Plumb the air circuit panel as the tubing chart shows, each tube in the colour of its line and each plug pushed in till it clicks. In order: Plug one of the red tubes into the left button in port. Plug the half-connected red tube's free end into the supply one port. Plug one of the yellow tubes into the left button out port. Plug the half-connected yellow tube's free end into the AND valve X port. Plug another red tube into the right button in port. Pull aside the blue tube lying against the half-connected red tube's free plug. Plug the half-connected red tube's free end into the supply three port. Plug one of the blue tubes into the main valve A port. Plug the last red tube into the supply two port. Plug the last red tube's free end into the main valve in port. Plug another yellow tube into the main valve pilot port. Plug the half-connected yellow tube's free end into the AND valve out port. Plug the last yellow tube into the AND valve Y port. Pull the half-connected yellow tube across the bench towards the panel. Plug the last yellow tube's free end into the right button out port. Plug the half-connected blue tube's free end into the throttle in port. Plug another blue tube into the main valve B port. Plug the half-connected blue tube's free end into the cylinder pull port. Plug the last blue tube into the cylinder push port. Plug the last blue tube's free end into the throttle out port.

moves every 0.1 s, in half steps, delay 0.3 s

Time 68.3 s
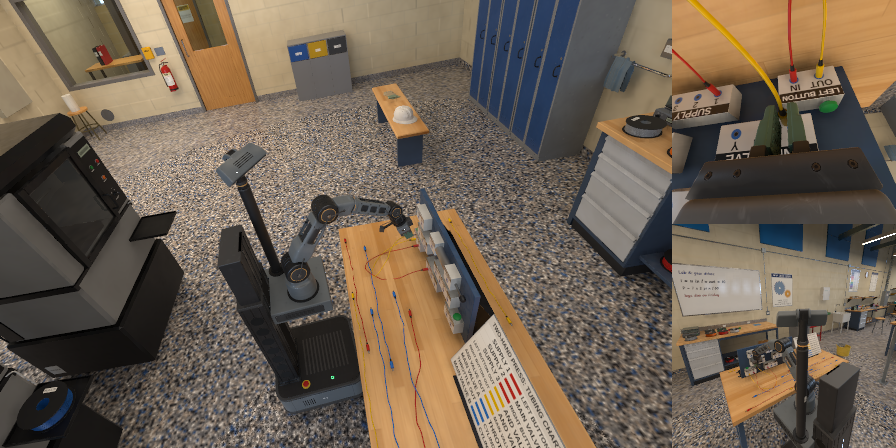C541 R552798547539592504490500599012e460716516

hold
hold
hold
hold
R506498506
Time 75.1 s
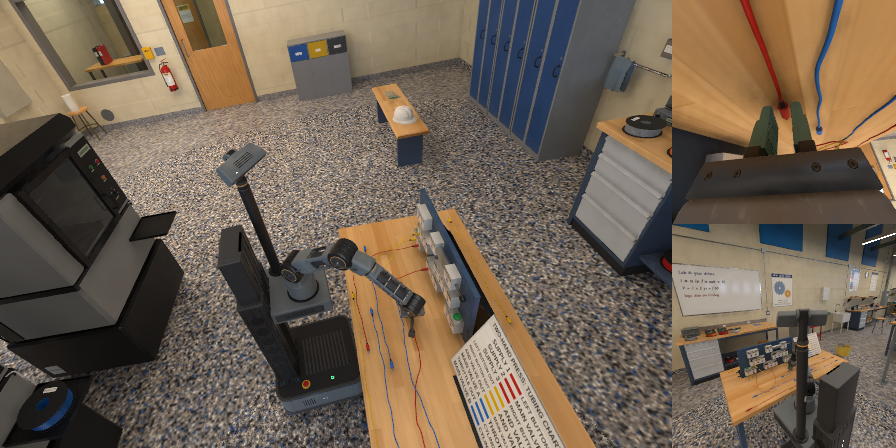C541 R537833459499592540400499498020e476737469

hold
R500506500498500501480
hold
hold
hold
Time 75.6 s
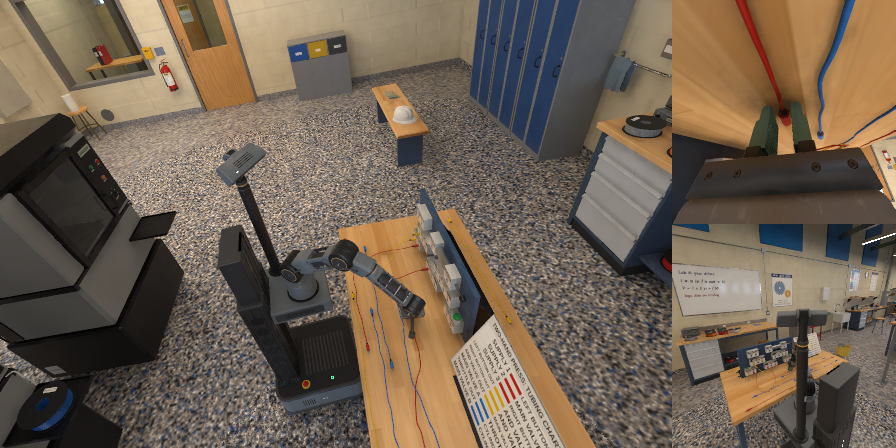C541 R538834459499592540400500498020e476738469

hold
hold
hold
hold
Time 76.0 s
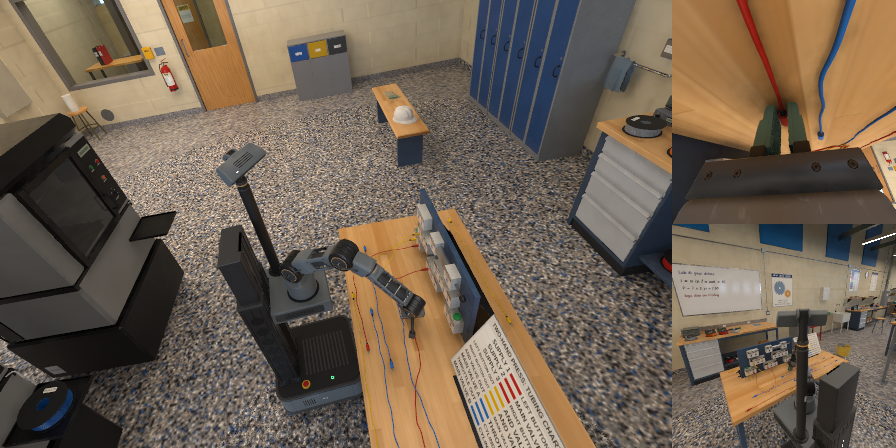C541 R538834459499592539400500498012e476738469

R496474508501504502500
R491446523501510502500
R482438553500522500500
R476450579500532500500
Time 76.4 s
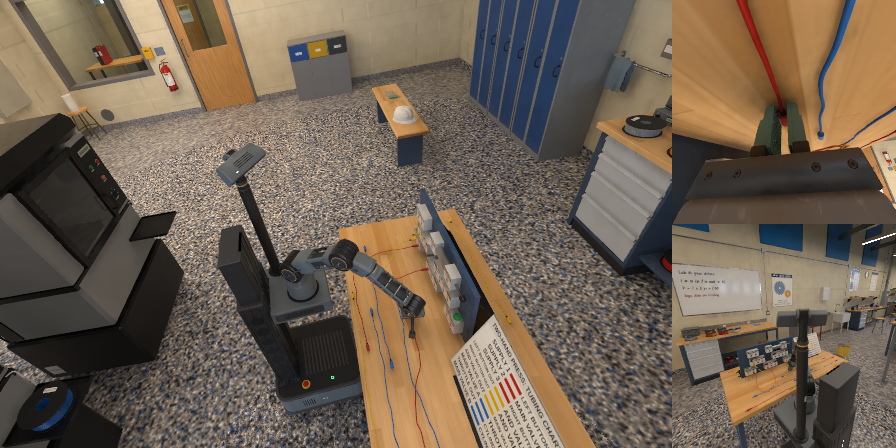C541 R537833459499592540400499500012e476737469

R472458591500536500500
R471458594500538500500
R470458592502538499500
R472458591503538501500
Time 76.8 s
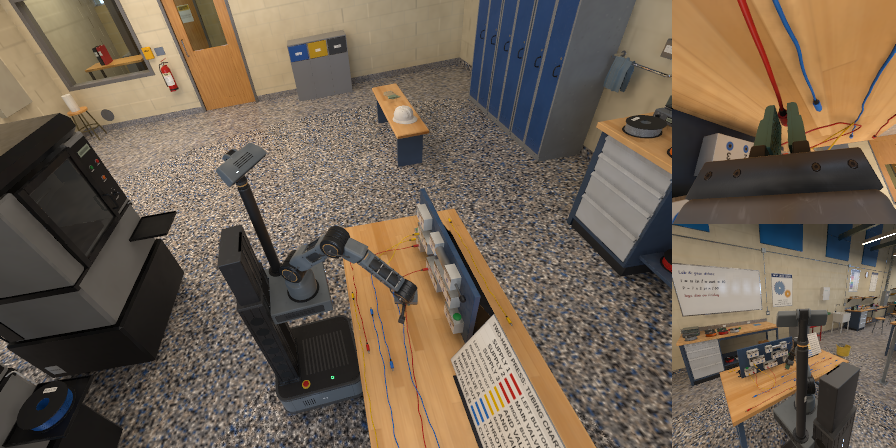C541 R533821474508592538402500521012e467722479

R472460591501538502500
R472460591500538500500
R471458589500538500500
R471458589501538502500
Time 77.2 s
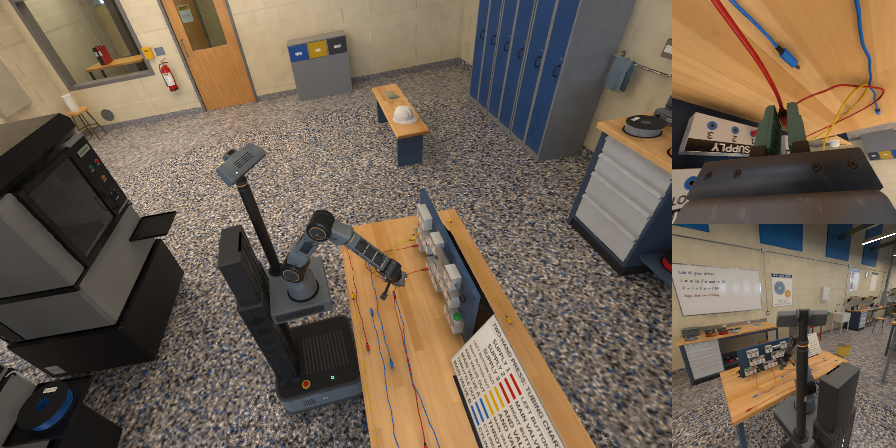C541 R527813492517592535411499545012e457713487

R472460591503538501500
R471460589502538499500
R471460589500540500500
R471460587501540502500
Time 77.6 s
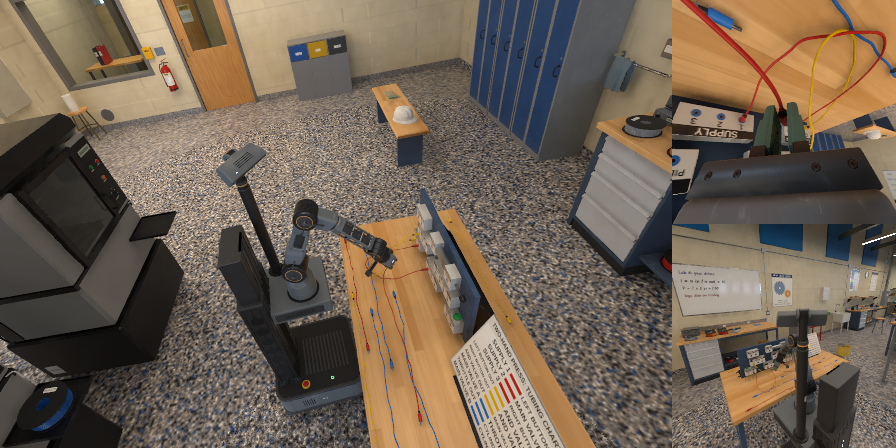C541 R520803514528592528430500571012e440704499

R476464576501538504500
R485472553498536508500
R508494494494526516500
R530518434491514526500
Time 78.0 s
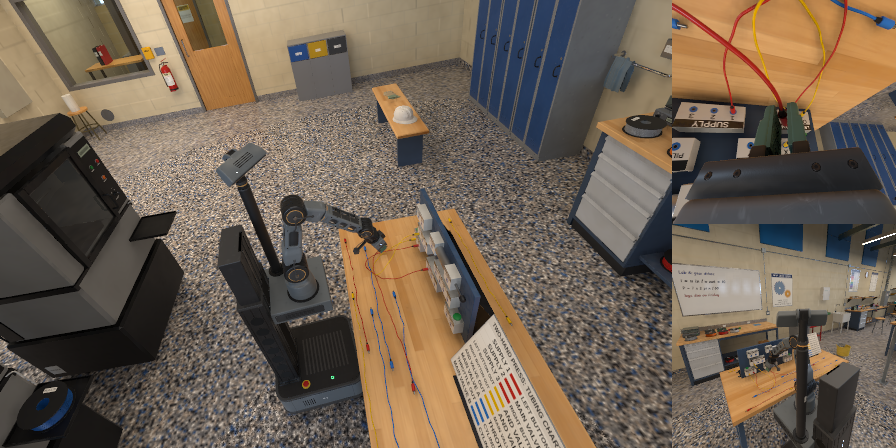C541 R515796530534592519450500587012e431702502

R543530402491508526500
R545532398493506519500
R546532400497506509500
R549532397497508502500
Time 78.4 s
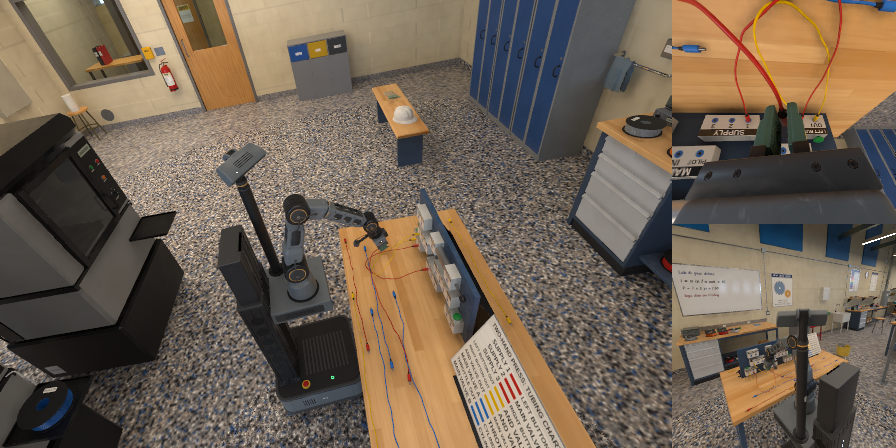C541 R519797523521597509465499594012e438703503

R550530399499510496500
R549528400502510492500
R550528399502510489500
R550530399502512489500
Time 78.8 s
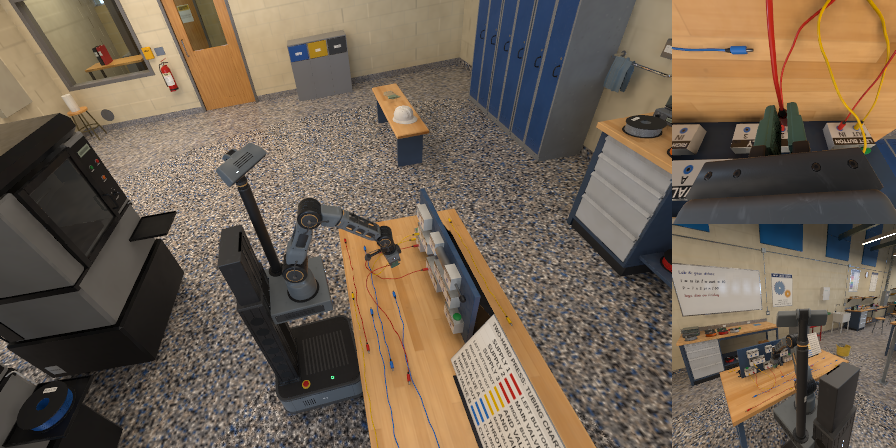C541 R528803504518598506469499595012e447707500

R550530399502512489500
R550530399502510489500
R550530399501510487500
R550530399499510488500
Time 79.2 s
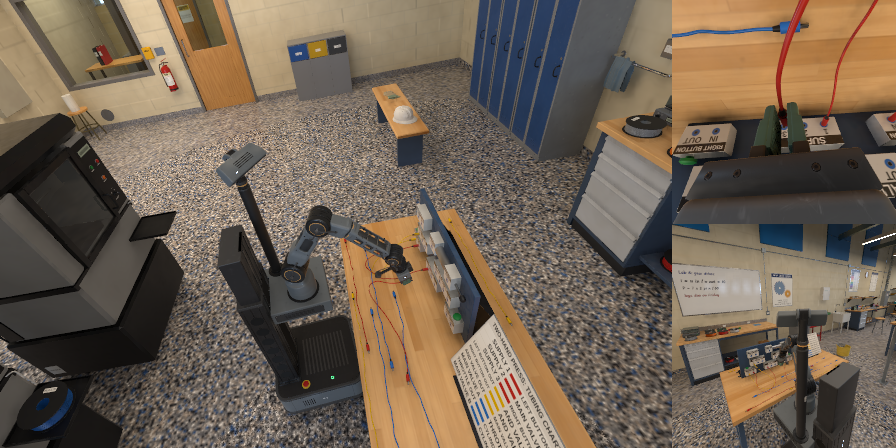C541 R540810480526596507478499598012e458713490

R550528399499510488500
R551528403502510489500
R549526419501510490500
R547524440500508493500
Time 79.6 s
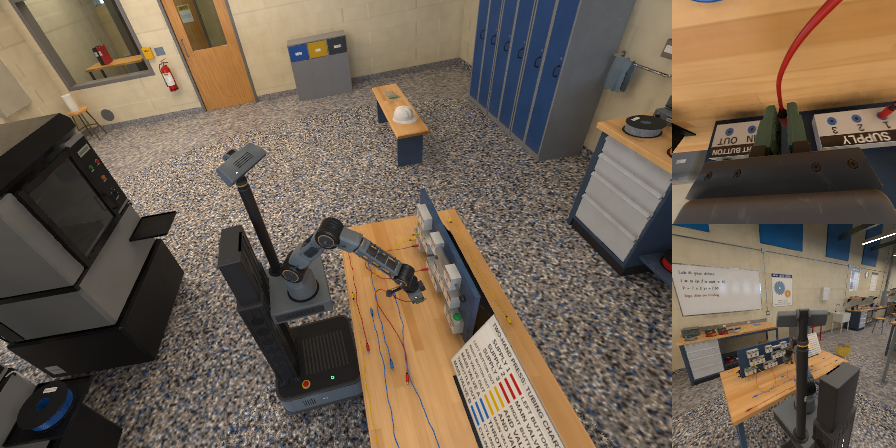C541 R551816458534594506485499599012e467722479

R541518468499504496500
R535514488
R521506498
hold
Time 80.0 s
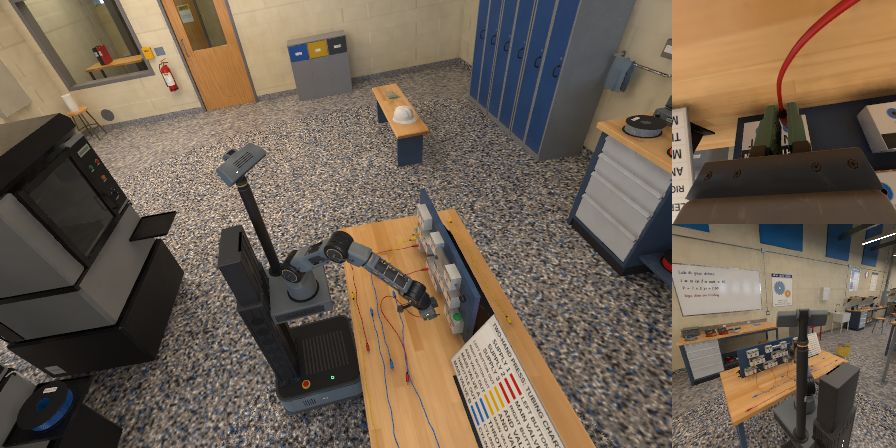C541 R559821446538592505490499599012e473731473

hold
hold
hold
hold
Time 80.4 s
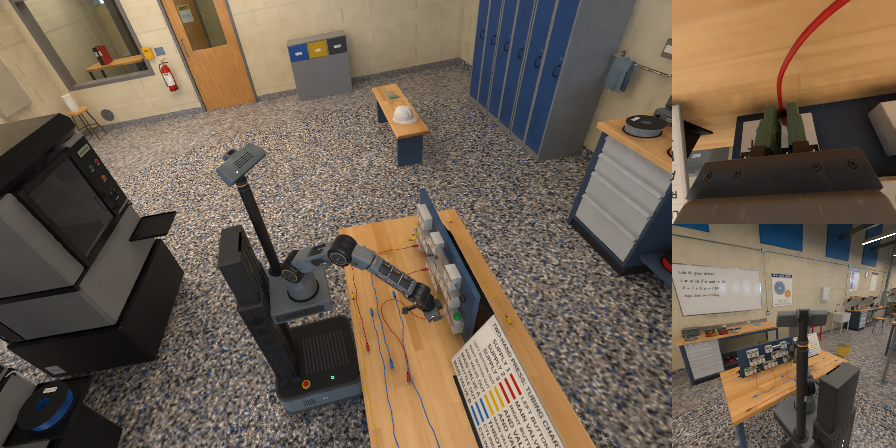C541 R563822445539592504490500599012e476735472

hold
hold
hold
hold
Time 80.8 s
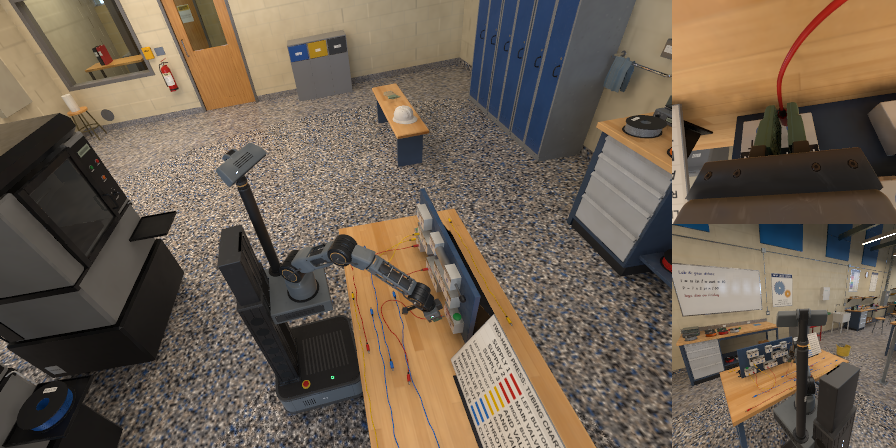C541 R563822445539592504490500599012e476735472

hold
R506500506499500498500
R512500511
R514500510
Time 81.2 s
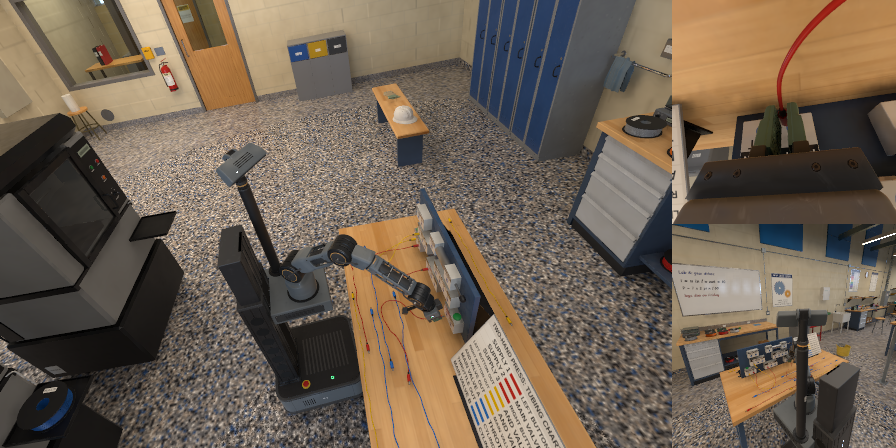C541 R563822445539592504490500599012e476735472

R513498506
R516498502
R518500502
R521500503
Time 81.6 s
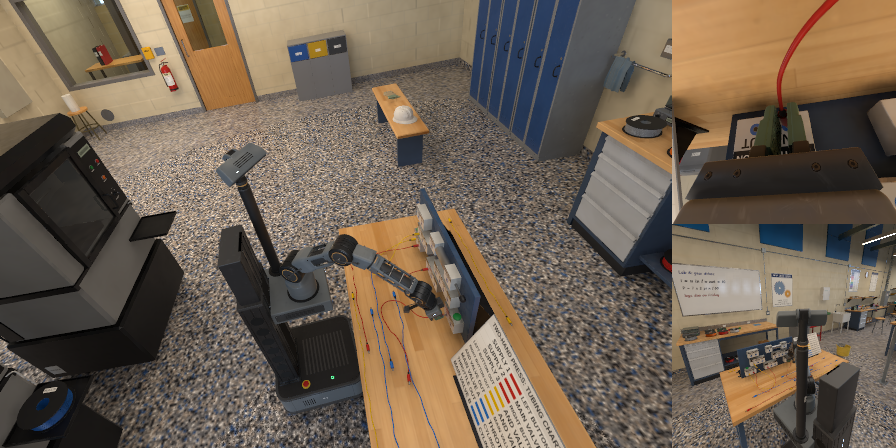C541 R566822447539592504490500599012e477736473

R523498502
R520498501
hold
R504498499
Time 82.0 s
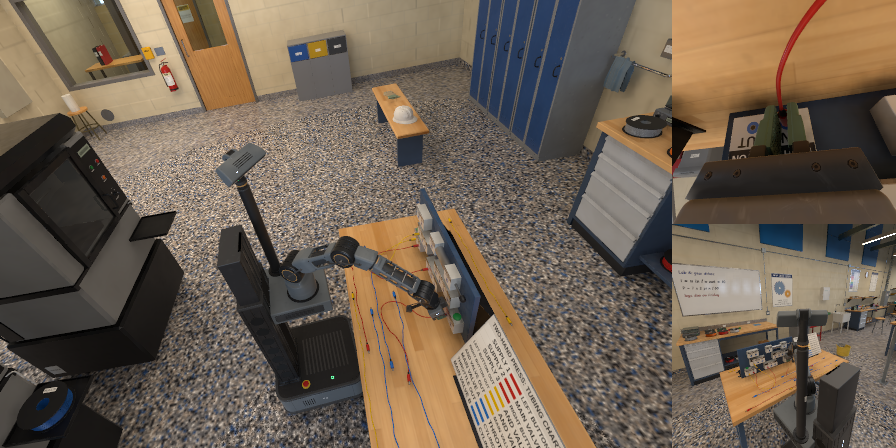C541 R568822447538592504490500599012e478738473

R498498501
R497498499
hold
hold
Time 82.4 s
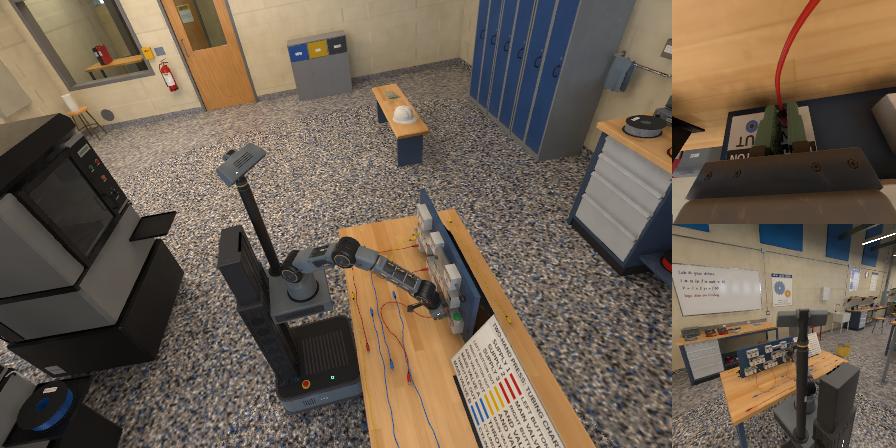C541 R569822447539592504490500600012e478739473

R501498502500500500514
R501498502500500500508
R502498499
R501498502
R501500502
hold
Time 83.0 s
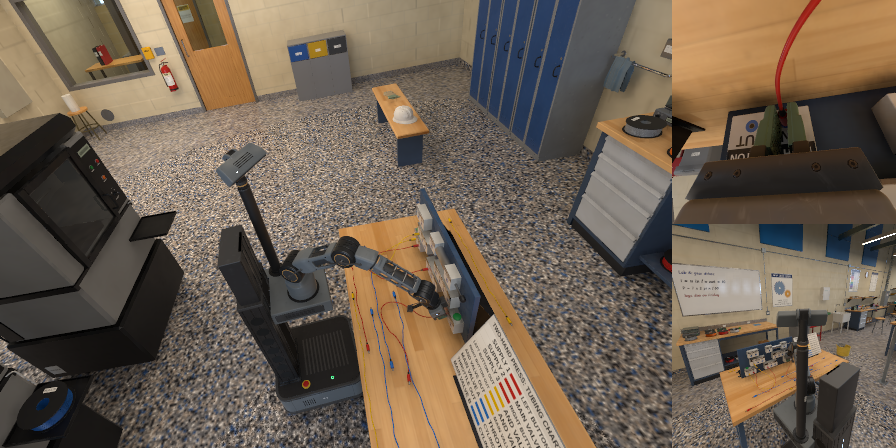C541 R569822447539592504490500600012e478739473

hold
R497496499
R485476496500504500500
R474456486500510500500
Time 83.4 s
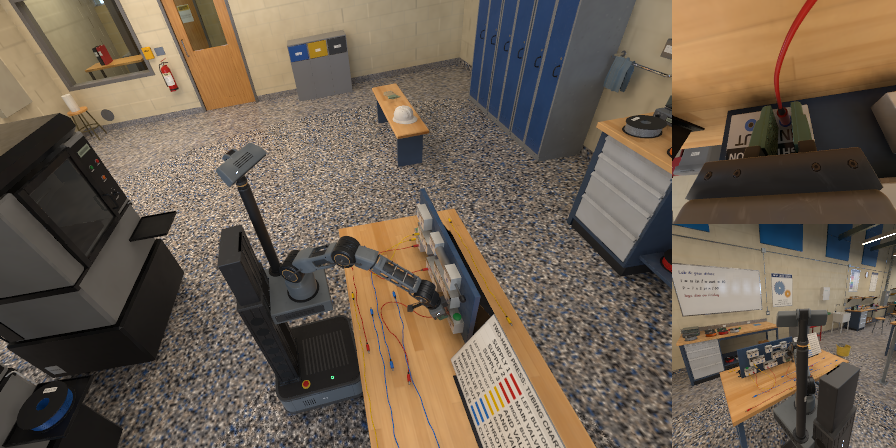C541 R569822447539592504490500600020e478739473

R468466473500520500500
R468490463500530500500
R469502458500536500500
R471502457500536500500
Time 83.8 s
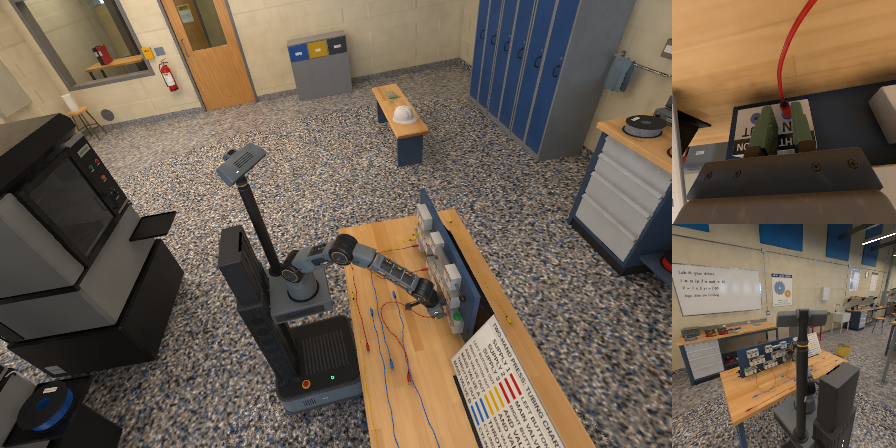C541 R566817446540592502494500600020e476734474

R471504457500536500500
R471504457500536500500
R471504460500536500500
R469504458500536500500
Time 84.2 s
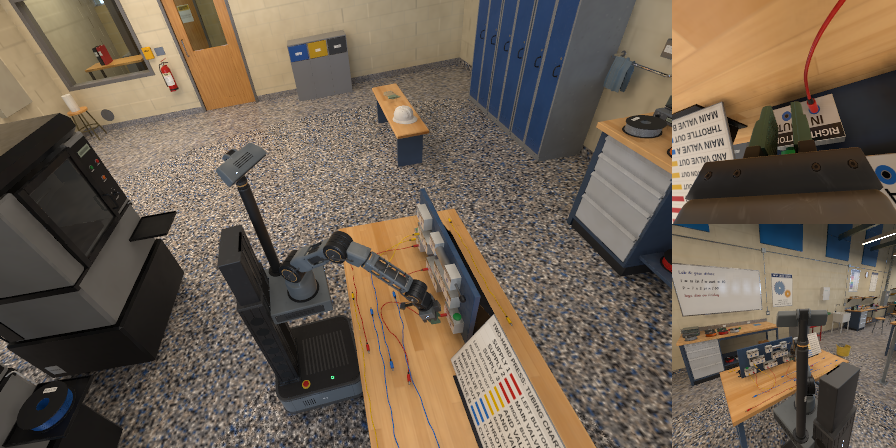C541 R559816437539592493518500598020e472730472

R471506457500536500500
R469504458500536500500
R469504458501538502500
R469504458500538500500
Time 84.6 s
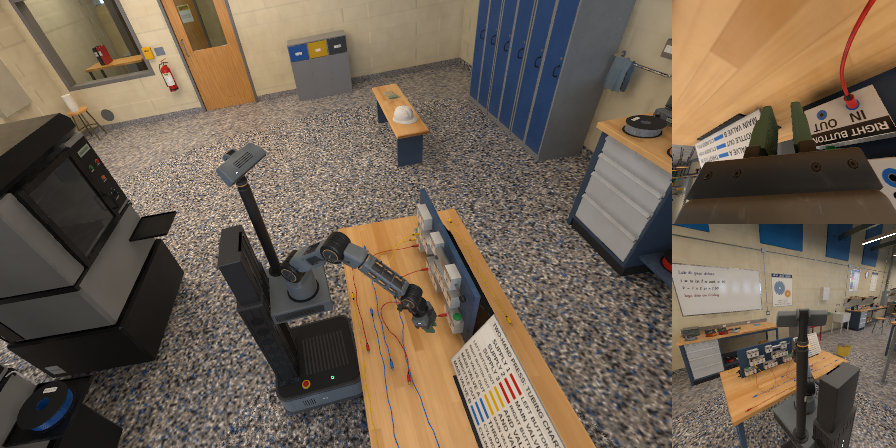C541 R553817428536592483544500590020e469729470

R469504458500536500500
R469504458500536500500
R469504458498536501500
R471504460498536501500
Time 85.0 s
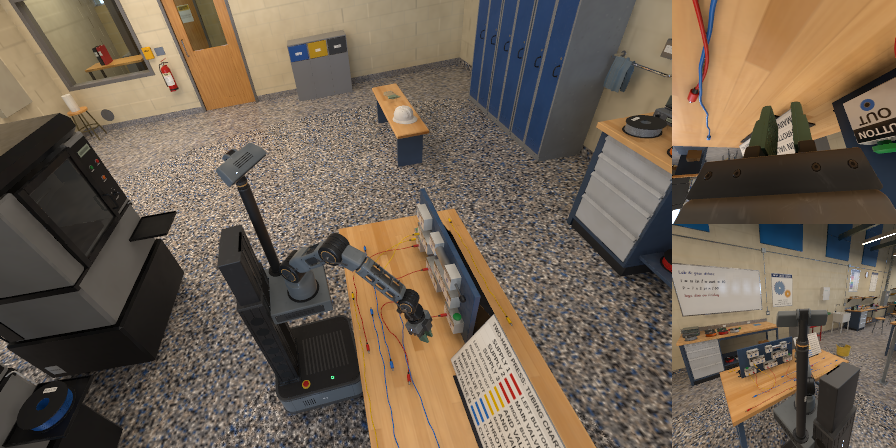C541 R546818418529592473570499572020e468728467

R468504459500536500500
R468504459500536500500
R469504458500536500500
R471504460500536500500
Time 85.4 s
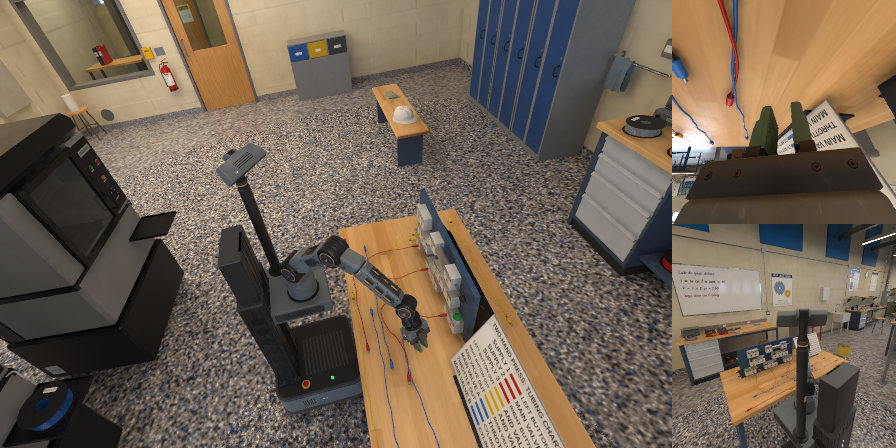C541 R540819410521592466584500554020e467729465

R469504461500536500500
R469504461500536500500
R471504464500532500500
R476504471500528500500
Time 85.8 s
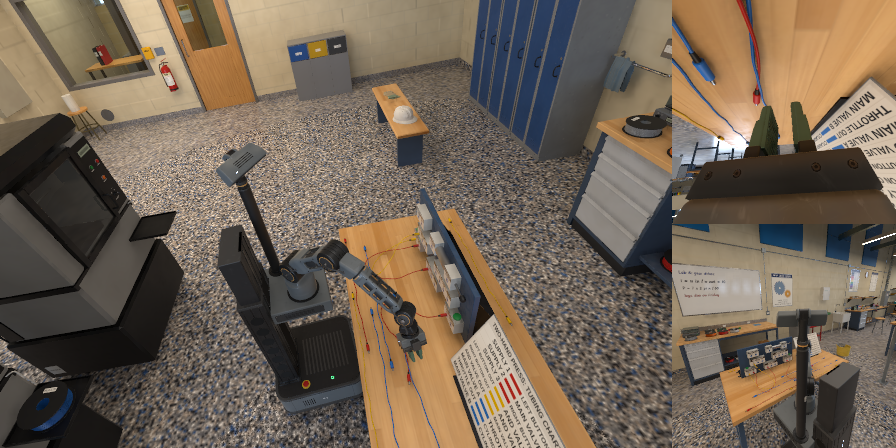C541 R533820401512592462596499529020e467731462

R482502476500522500500
R489500483498514501500
hold
R499500498500502500500
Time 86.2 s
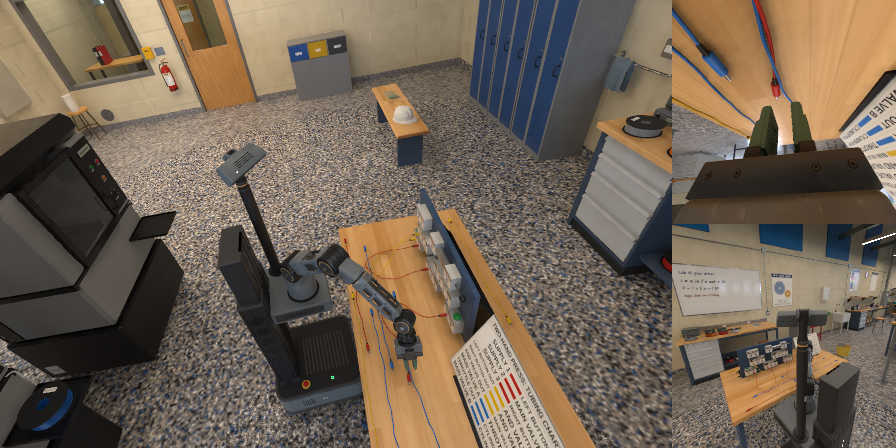C541 R526821393502592461600499502020e467734458

hold
hold
hold
hold
